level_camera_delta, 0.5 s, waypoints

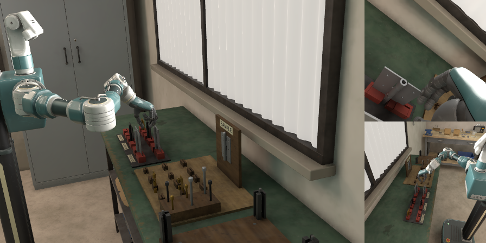R -185 545 1561, 3 100 2, 95 -3 30, 17, tips 15 31 124, 24 63 125, 6 63 125, -10 40 66, -21 39 60. Base. Camera 1490, -2 33 95, 100 6 0

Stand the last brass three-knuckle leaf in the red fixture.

R532526302498498502501t500500500m500501500r500500500l501500499 B500500500
